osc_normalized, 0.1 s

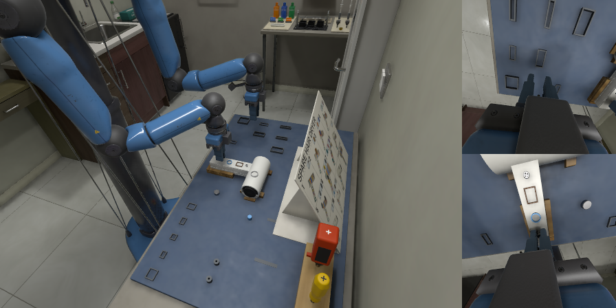R 366 30 923, -1 0 -100, -1 -100 0, 8. L 424 274 953, 0 0 -100, -1 -100 0, 22. Base. Camera 691 -586 1566, -31 67 -68, 93 35 -8

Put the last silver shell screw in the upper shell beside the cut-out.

[0.000, 0.000, 0.000, 0.000, 0.000, 0.000, 0.89, 0.000, 0.000, 0.000, 0.000, 0.000, 0.000, 0.53, 0.000, 0.000, 0.000]
